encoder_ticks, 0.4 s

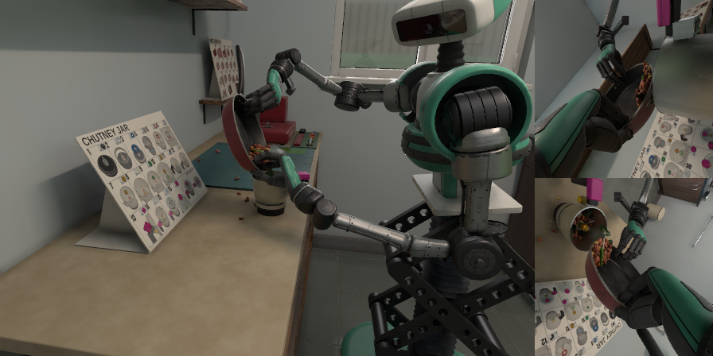R joints 85 46 -58 102 100 -62 -108, 570 -47 1094, 80 39 -46, -57 73 -38, 0, tips 16 40 124, 22 52 126, 4 52 125, -13 55 121, -27 53 108. L joints -7 2 -5 117 124 -29 -158, 516 99 959, 99 -13 -3, 6 63 -78, 0, tips 16 -40 124, 22 -52 126, 3 -51 125, -12 -52 120, -27 -58 109. Torso joints 225. Base. Camera 332 1004 1244, 16 -94 -32, -98 -17 3
3019,2567,1387,3209,3181,1342,819,0,16,40,124,22,52,126,4,52,125,-13,55,121,-27,53,108,1974,2075,1997,3384,3458,1714,247,0,16,-40,124,22,-52,126,3,-51,125,-12,-52,120,-27,-58,109,225,0,0,2048

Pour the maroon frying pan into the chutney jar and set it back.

3009,2618,1386,3299,3176,1373,855,0,21,79,102,19,30,115,4,44,121,-12,51,119,-27,53,108,1920,2060,2007,3432,3459,1686,228,0,20,-77,102,19,-33,118,4,-46,123,-12,-49,118,-27,-58,109,225,0,0,2048
